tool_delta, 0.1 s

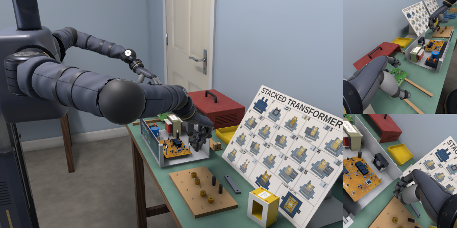R 81 484 949, 0 100 0, 78 0 63, 3, tips 15 36 124, 24 54 126, 7 56 125, -10 42 59, -22 41 54. L -114 444 1388, 2 92 -40, -95 14 28, 86, tips 15 4 124, 24 -97 125, 6 -97 125, -10 -40 66, -22 -39 59. Base. Camera 1397, -1 37 93, 100 2 0

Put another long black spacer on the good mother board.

R548517492500500500497t501507499i500497499m500498498r500500499l500500500 L500500500500500500501t500500500i500500500m500500500r500500500l500500500
